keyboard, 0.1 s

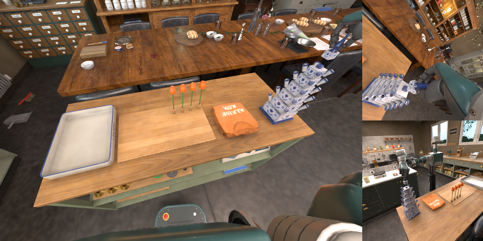R 581 230 510, 27 96 10, -20 -5 98, 11, tips 15 33 124, 23 58 125, 6 60 125, -10 43 56, -22 42 51. Base. Camera 644, 0 81 59, 100 0 0

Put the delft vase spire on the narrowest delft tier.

> d1 f2 x11
